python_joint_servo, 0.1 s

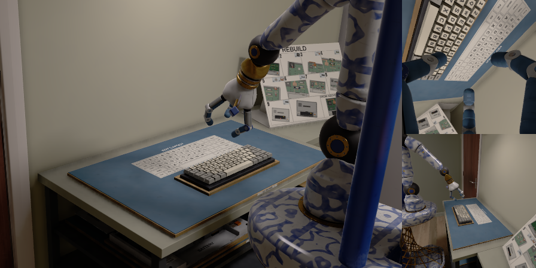R joints -8 -5 -16 140 -5 18 -5, 435 -58 168, 46 -7 -88, 89 3 46, 66, tips 0 -41 144, 35 20 143, -35 20 143. Torso joints 542. Base. Camera -382 976 635, 61 -71 -36, -74 -67 6
arm.servo_j([-0.133, -0.091, -0.274, 2.436, -0.092, 0.308, -0.082])
arm.gripper.move(0.066)
arm.move_thumb(0.000, -0.041, 0.144)
arm.move_index(0.035, 0.020, 0.143)
arm.move_middle(-0.035, 0.020, 0.143)
torso.move(0.542)
base.move(0.000, 0.000, 0.000)

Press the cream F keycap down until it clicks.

arm.servo_j([-0.121, -0.118, -0.256, 2.455, -0.129, 0.283, -0.045])
